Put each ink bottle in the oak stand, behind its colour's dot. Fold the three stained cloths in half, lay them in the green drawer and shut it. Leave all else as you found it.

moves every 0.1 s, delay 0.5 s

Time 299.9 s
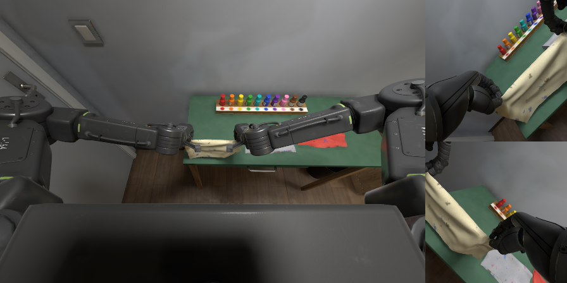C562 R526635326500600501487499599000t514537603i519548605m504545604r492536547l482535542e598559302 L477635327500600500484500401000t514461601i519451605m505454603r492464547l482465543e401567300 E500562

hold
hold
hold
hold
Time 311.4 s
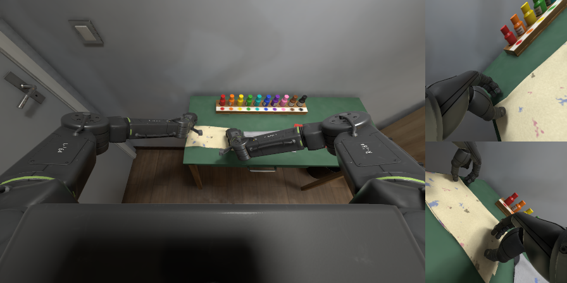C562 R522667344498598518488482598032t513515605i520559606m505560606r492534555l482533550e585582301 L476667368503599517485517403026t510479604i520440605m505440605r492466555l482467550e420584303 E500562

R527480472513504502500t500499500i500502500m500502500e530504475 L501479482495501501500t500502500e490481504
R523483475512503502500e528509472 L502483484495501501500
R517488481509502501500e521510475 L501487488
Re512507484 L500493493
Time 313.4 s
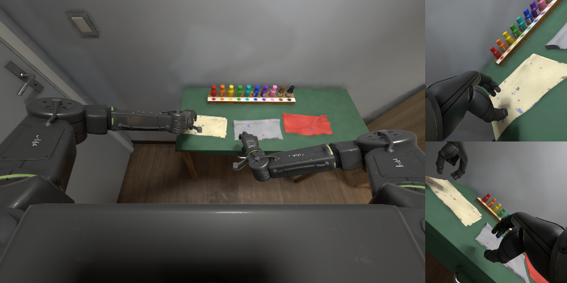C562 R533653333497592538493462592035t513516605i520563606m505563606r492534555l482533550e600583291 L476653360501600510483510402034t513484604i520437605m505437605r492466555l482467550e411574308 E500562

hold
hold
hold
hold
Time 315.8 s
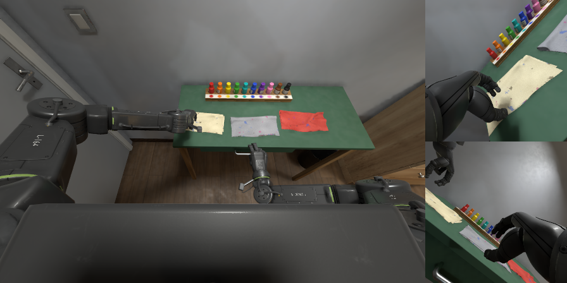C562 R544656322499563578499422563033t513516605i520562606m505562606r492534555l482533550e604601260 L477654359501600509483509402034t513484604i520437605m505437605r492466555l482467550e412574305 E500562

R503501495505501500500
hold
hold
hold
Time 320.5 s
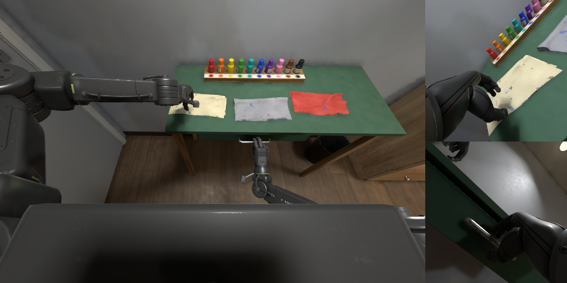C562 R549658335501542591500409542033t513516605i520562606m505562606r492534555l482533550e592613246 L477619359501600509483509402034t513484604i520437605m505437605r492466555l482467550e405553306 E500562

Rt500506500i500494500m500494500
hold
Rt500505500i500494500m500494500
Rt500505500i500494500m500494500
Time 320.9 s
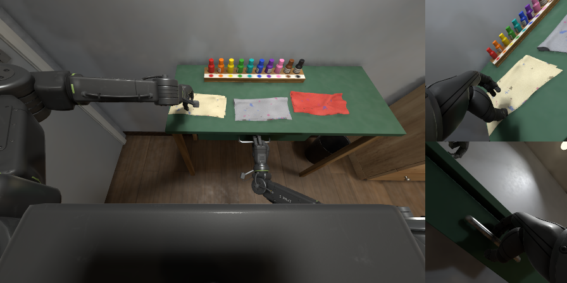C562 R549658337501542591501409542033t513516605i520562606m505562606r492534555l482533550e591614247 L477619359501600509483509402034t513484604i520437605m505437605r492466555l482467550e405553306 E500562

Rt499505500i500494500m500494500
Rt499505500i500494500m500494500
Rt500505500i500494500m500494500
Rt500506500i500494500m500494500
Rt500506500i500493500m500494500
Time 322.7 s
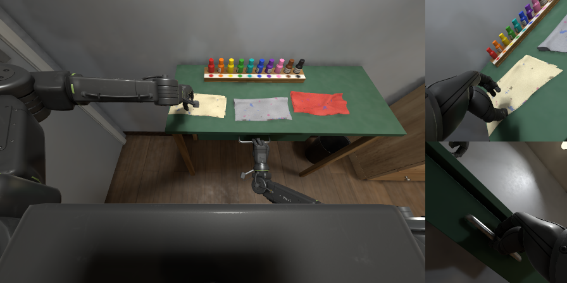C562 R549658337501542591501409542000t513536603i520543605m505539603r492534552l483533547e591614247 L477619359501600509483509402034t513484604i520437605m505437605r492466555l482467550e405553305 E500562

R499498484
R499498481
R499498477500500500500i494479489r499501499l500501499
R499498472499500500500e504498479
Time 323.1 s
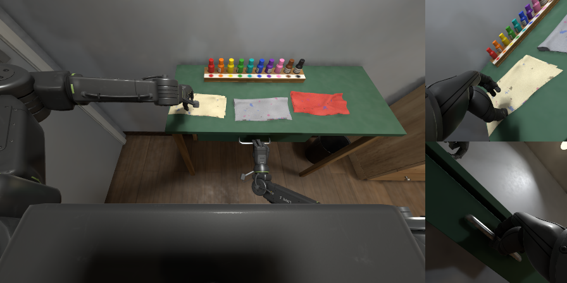C562 R549658335501542591501409542000t513536603i520543605m505539603r492534550l482533545e592613245 L477619359501600509483509402034t513484604i520437605m505437605r492466555l482467550e404553305 E500562

R500498469e504498476
R500498467e503497474
R499498467499500500500t504533479m499488492r500501499e502497474
R499498467e502496474
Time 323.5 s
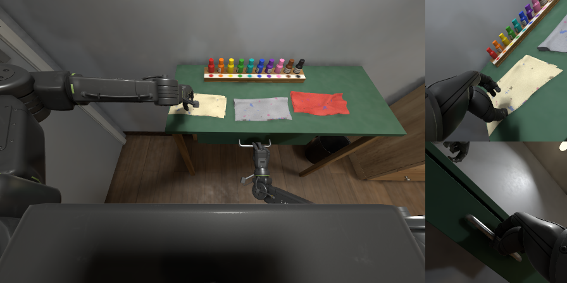C562 R549658330501542591501409542000t513536603i520543605m504539603r492534548l482534543e593613243 L477619359501600509483509402034t513484604i520437605m505437605r492466555l482467550e404553305 E500562

R499498467e502495474
R499498466e500495474
R499498466500500500500e499494472
R499498466499500500500e498494470
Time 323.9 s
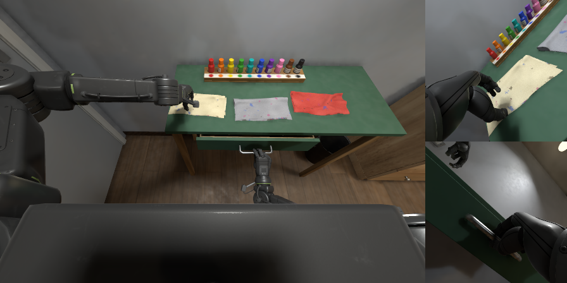C562 R549658321501544590501410544000t513536603i520544606m504539603r491535548l482535543e594612235 L477619359501600509483509402034t513484604i520437605m505437605r492466555l482467550e405553305 E500562

R500498467e498493472
R500498467e499492474
R499498467e498492475
R499497467499500500500e496492473
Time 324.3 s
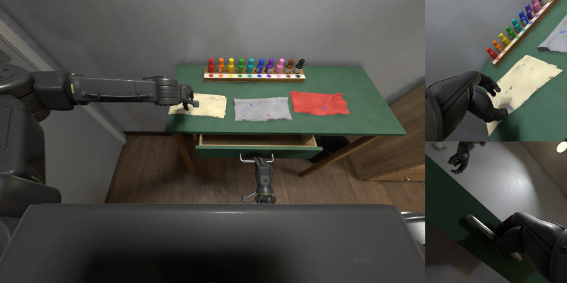C562 R549658311501545590501410545000t513536603i520544606m505539603r491536547l482535542e594611226 L477619359501600509483509402034t513484604i520437605m505437605r492466555l482467550e404553305 E500562

R499497468i493478488m499489493r500501500e495491472
R500498470e495491476
R500498474e497492482
R500498479e500494488
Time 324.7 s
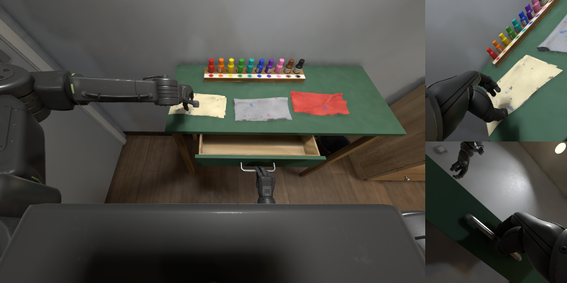C562 R549658301501546589501411546000t513536603i520544606m505539603r491536547l482535542e593609217 L477619359501600509483509402034t513484604i520437605m505437605r492466555l482467550e405553306 E500562

R500498484
hold
R500498494500500499500
hold
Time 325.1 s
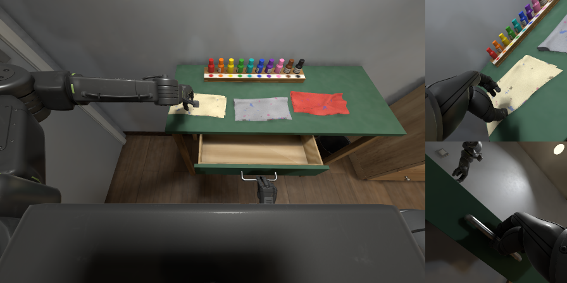C562 R548658291501547588501412547000t513536603i521543605m504539603r491536547l482535542e591606209 L477619359501600509483509402034t513484604i520437605m505437605r492466555l482467550e405553306 E500562

R500498496
hold
R500498494
R500498491e499496493
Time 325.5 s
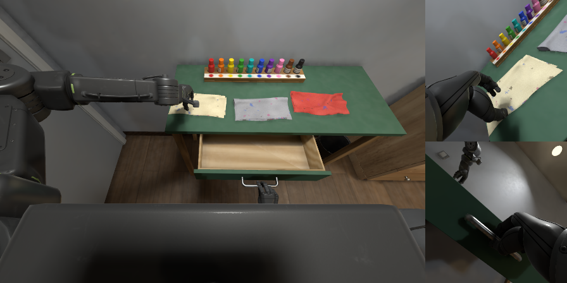C562 R548658287501547588501412547000t513536603i521543605m504539603r491536547l482535542e591605208 L477619359501600509483509402034t513484604i520437605m505437605r492466555l482467550e405553306 E500562

R500498488e497495490
R500498486e496495488
R500498486t503533479m499490494e497495489
R500498486
R500498488
hold
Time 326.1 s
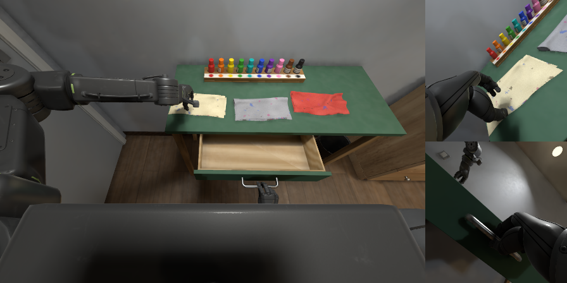C562 R548658286501547588501412547000t513536603i521543605m504539603r491536547l482535542e590605206 L477619359501600509483509402034t513484604i520437605m505437605r492466555l482467550e405553306 E500562

hold
Ri493478487m498491494
hold
hold
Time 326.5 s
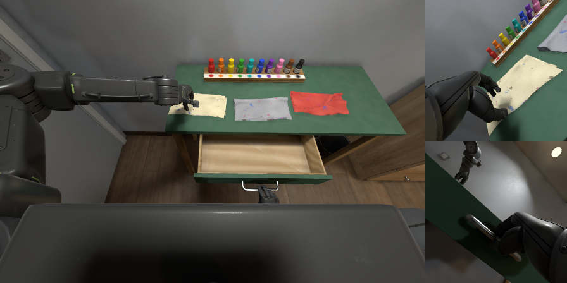C562 R548658283501547588501412547000t513536603i521543605m505539604r491536547l482535542e589604204 L477619359501600509483509402034t513484604i520437605m505437605r492466555l482467550e405553306 E500562

R500498492t502533479m498486490
R500498489
R500498486
R500498486500500500500
R500498486
R500498487e497495491
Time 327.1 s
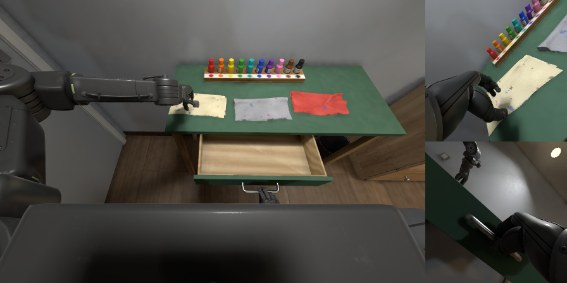C562 R548658282501547588501412547000t513536603i520543605m506539604r491536547l482535542e589604203 L477619359501600509483509402034t513484604i520437605m505437605r492466555l482467550e405553306 E500562

R500498489e497496491
hold
hold
hold
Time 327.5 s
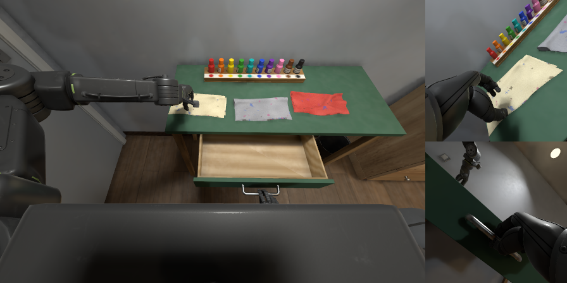C562 R548658279501547588501412547000t513536603i520542605m505538603r491536547l482535542e590603202 L477619359501600509483509402034t513484604i520437605m505437605r492466555l482467550e405553306 E500562

R501498493
R500498490
R500498487
R500498486
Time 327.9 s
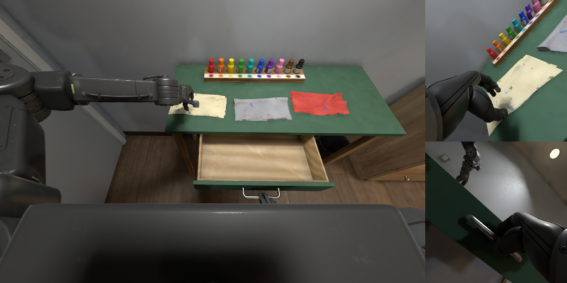C562 R548658277501547588501412547000t513536603i520542605m505538603r491536547l482535542e589602200 L477619359501600509483509402034t513484604i520437605m505437605r492466555l482467550e405553306 E500562

R500498485
R500498486t501532479i494480488m499486489
hold
R501498493
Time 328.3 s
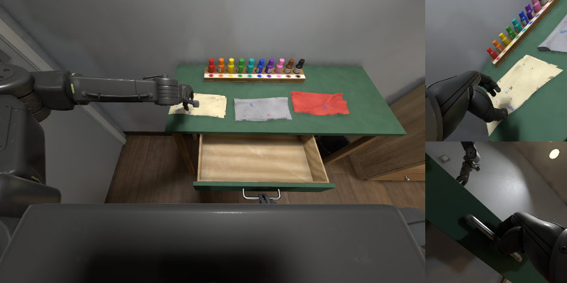C562 R548658275501547588501412547000t513536603i520542605m505538603r491536547l482535542e589602200 L477619359501600509483509402034t513484604i520437605m505437605r492466555l482467550e405553306 E500562

hold
hold
Rt500526486i496485493m499490493
Rt500509496i499495498m500496498
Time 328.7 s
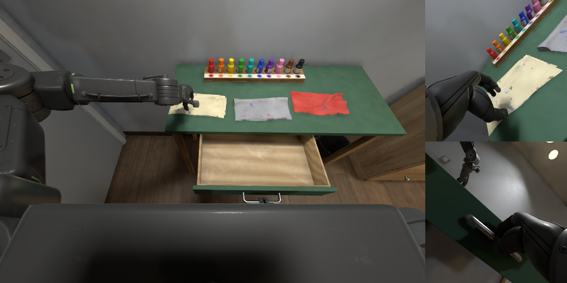C562 R548658272501547588501412547000t512536603i520542604m505538603r491536547l482535542e589601199 L477619359501600509483509402034t513484604i520437605m505437605r492466555l482467550e405553306 E500562

Rt500499500i500500499m500501500
Rt500499500i500500499
Rt499499500i499501500m500501499
Rt499499500i500501500m500501499
Rt499495500i500505500m500507500r500499501l500500501
Rt499487500i500513500m499516500r500500503
Rt500483501i500518500m500521500r500499504l500499503
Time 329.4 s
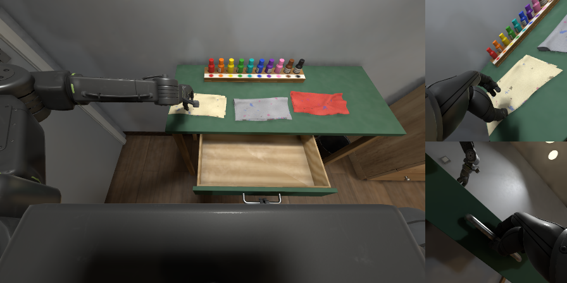C562 R548658272501547588501412547000t514534604i520544605m505540604r491536547l482535542e589601199 L477619360501600509483509402034t513484604i520437605m505437605r492466555l482467550e405553306 E500562

Rt500489500i500512500l501498505
Rt500495500i500505500m500506501r500498504
Rm500500501r500499504l500500503
Rr500499503l500500501
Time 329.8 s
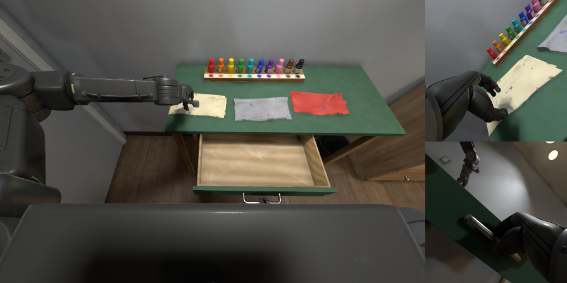C562 R548658271501547588501412547004t513530604i520548605m505546604r492536548l482535543e589600199 L477619360501600509483509402034t513484604i520437605m505437605r492466555l482467550e405553306 E500562

Rl500500501
Rr500500501l500500501
hold
hold
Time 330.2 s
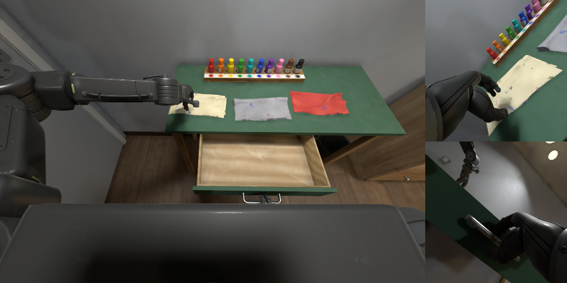C562 R548658271501547588501412547033t512517604i520562605m505564605r492534553l482533548e589600199 L477619360501600509483509402034t513484604i520437605m505437605r492466555l482467550e405553306 E500562

R499499495499500500500
R499498491497500500500
R499497488496500500500
R500497488496500500500
R500498488496500500500
R500498490497500500500
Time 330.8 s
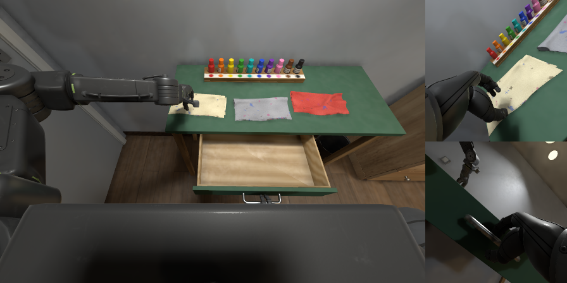C562 R548658271501547588501412547033t512517604i520562605m505562605r492534555l482533549e589600199 L477619360501600509483509402034t513484604i520437605m505437605r492466555l482467550e405553306 E500562

R500499492
R500499496
hold
hold
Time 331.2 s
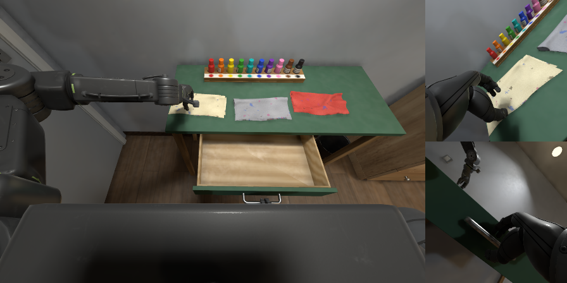C562 R548657267501551586501414551033t512517604i520562605m505562605r492534555l482533549e590597197 L477619360501600509483509402034t513484604i520437605m505437605r492466555l482467550e405553306 E500562

hold
R500498499
R500496499e498495498 L500500499e501499500
R500492499e498491498 Le501497500
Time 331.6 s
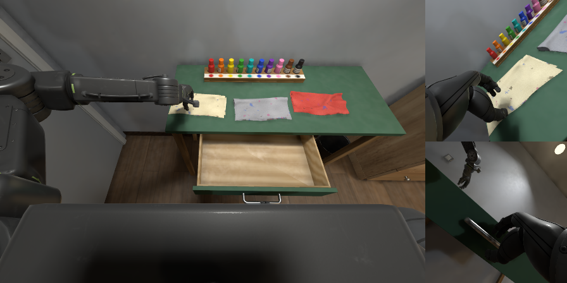C562 R548657265501553585501415553033t512517604i520562605m505562605r492534555l482533549e591596196 L477619360501600509483509402034t513484604i520437605m505437605r492466555l482467550e405553306 E500562

R500489499e498488499 Le502495501
R500486499e500486500 Le502494501
R500483499e500483500 Le503493501
R500480499e500480500 Le503492501
R500478499e500478500 Le504491501
R500476499e500477500 L500500499e505490500
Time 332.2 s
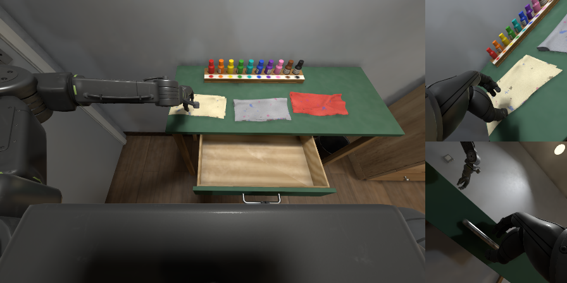C562 R548657265501553585501415553033t512517604i520562605m505562605r492534555l482533549e590596195 L477621360501600509483509402034t513484604i520437605m505437605r492466555l482467550e405555306 E500562

R499475499e500475500 Le505490500
R499474499e500474500 Le505489500
R500474500e500474500 Le505489500
R500473500e501474500 Le506490500
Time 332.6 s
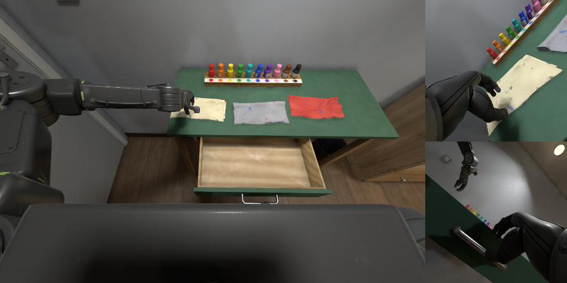C562 R548657265501553585501415553033t512517604i520562605m505562605r492534555l482533549e590596195 L477628360501600509483509402034t513484604i520437605m505437605r492466555l482467550e406558307 E500562

R500474499e501474500 Le506490499
R500475499e500474500 Le506490499
R500476499e499475500 L500499499e507489499
R500478499e499477500 Le506490499
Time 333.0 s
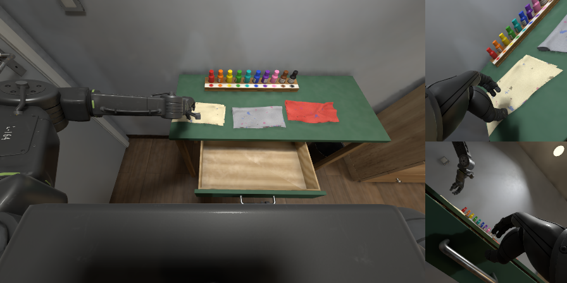C562 R548657265501553585501415553033t512517604i520562605m505562605r492534555l482533549e590596195 L477637360501600509483509402034t513484604i520437605m505437605r492466555l482467550e408563307 E500562

R500480499e500480500 Le506491499
R500483499e500483500 Le505493499
R500486499e500486500 Le504494499
R500489499e500489500 L500498499
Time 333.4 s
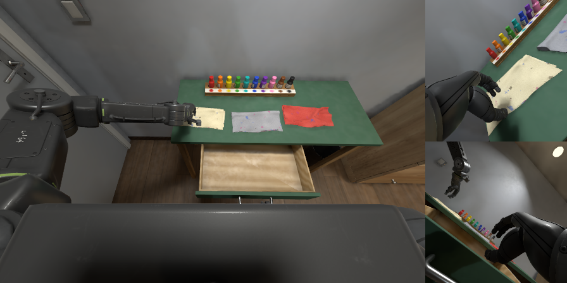C562 R548657265501553585501415553033t512517604i520562605m505562605r492534555l482533549e590596195 L477645360501600509483509402034t513484604i520437605m505437605r492466555l482467550e410569306 E500562

R500493499e500493500
hold
hold
hold
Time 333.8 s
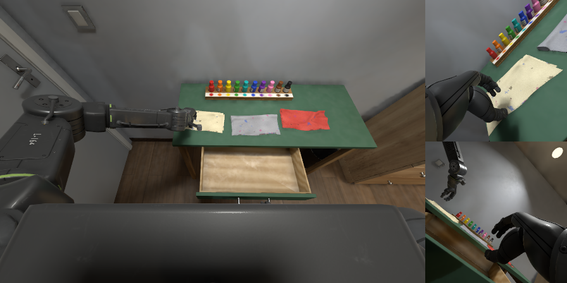C562 R548657265501553585501415553033t512517604i520562605m505562605r492534555l482533549e590596195 L477652360501600509483509402034t513484604i520437605m505437605r492466555l482467550e412573306 E500562

R498497508498499500500 L500499500
R497496518495499500500t500499500 L500499501
R495493533491498500500 L500498503499500500500
R494492544488498499500i500501500m500501500 L500498505
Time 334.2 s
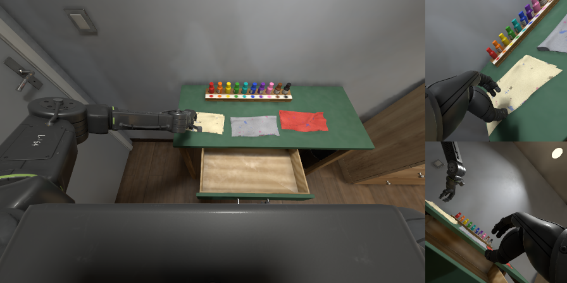C562 R548657265501553585501415553033t512517604i520562605m505562605r492534555l482533549e590596195 L477654360501600509483509402034t513484604i520437605m505437605r492466555l482467550e413574306 E500562

R492490555486497499500 L500498508498500500500
R491490560484496499500e497509508 L500499509498500500500
R489490563483496500500e487515506 L500499510498500500500
R489491564482497500500e475523507 L500498509
R487491564483497500500e473530519 L501498508499501500500
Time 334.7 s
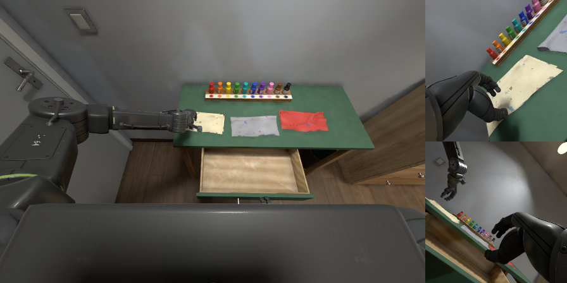C562 R547656273500559581500419559034t512516604i520562605m505562605r492534555l482533549e593596197 L477654361501600508483508402034t513484604i520437605m505437605r492466555l482467550e413573307 E500562

R485491565484498500500e487533542 L501498507
R483493565483498499500e504532567 L500499508498500501500
R482497565482498499500e511527584 L500499508
R483500564481497498500e507521589 L501500508
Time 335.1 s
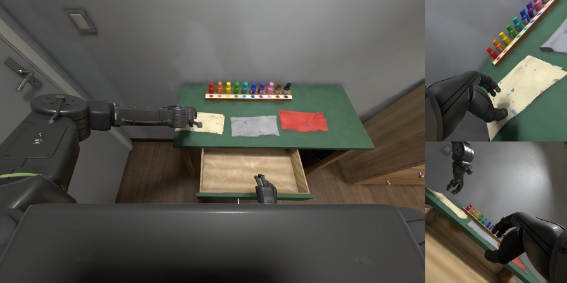C562 R544654294498574568497432574035t512516604i520563605m505563605r492534555l482533549e589601200 L477654364501600506483506402034t513484604i520437605m505437605r492466555l482467550e415572308 E500562

R484500564481498498500e499515588 L501499507499501500500
R484499564481498498500 L500499507499501500500
R483498564481499499500 L500498507499501500500
R483498564481499499500 L500499508
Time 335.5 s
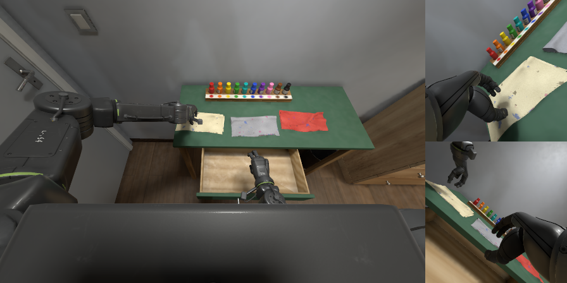C562 R539652317498586551496448586035t512516604i520563605m505563605r492534555l482533549e587613219 L477653367501600504483504402034t513484604i520437605m505437605r492466555l482467550e417571309 E500562

R483499563482499499500 L500499509499500500500
R485499559483499499500 L500499508499500500500
R487498552485499499500 L500499507499501500500
R490498540489499500500 L500499505
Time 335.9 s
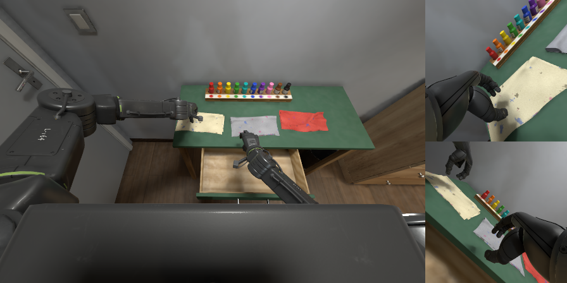C562 R534653339499595531493469595035t512516604i520563605m505563605r492534555l482533549e584617249 L477653369500600502482502402034t513484604i520437605m505437605r492466555l482467550e419571310 E500562

R492498528493500500500 L501499503499500500500
R495499514496500500500
R498499505
R500499500
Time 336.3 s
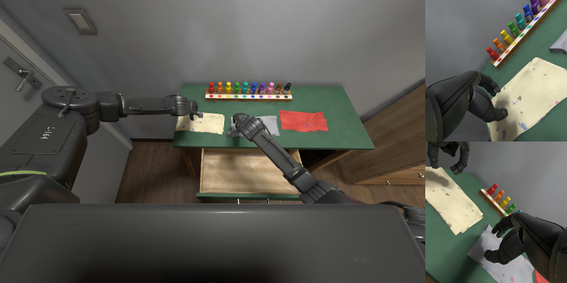C562 R528654360500600509491491599035t512516604i520563605m505563605r492534555l482533549e574613274 L477653372500600501482501402034t513484604i520437605m505437605r492466555l482467550e421570310 E500562

hold
L500499499
hold
hold
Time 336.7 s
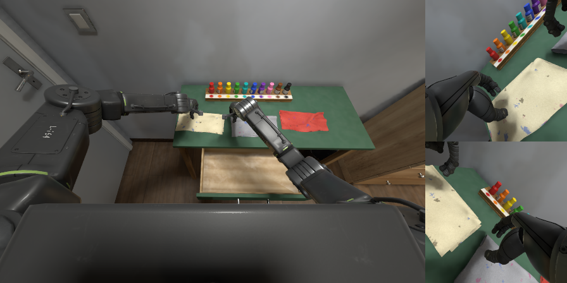C562 R526653369500600499491501600035t512516604i520563605m505563605r492534555l482533549e569610282 L478653374500600500481500402034t513484604i520437605m505437605r492466555l482467550e422570311 E500562

B502504500
B509514500
B518528500
B524537500
B524537500
B518529500
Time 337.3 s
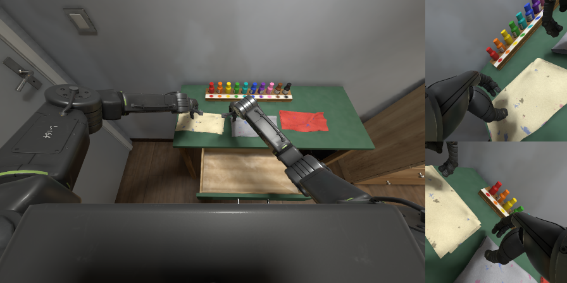C562 R526653369500600499491501600035t512516604i520563605m505563605r492534555l482533549e568610283 L478653374500600500482500402034t513484604i520437605m505437605r492466555l482467550e422570311 E500562

B509515500
hold
hold
hold
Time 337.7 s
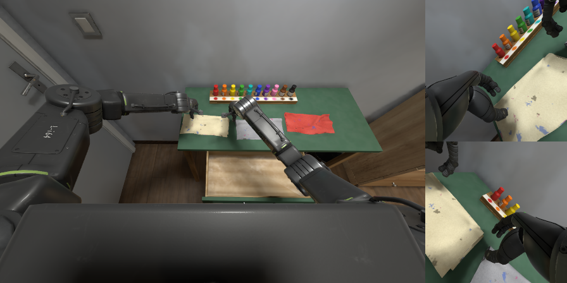C562 R525654370500600499491501600035t512516604i520563605m505563605r492534555l482533549e566610284 L477653375500600500482500402034t513484604i520437605m505437605r492466555l482467550e420570312 E500562

L497502501500500500500
hold
hold
L500498498
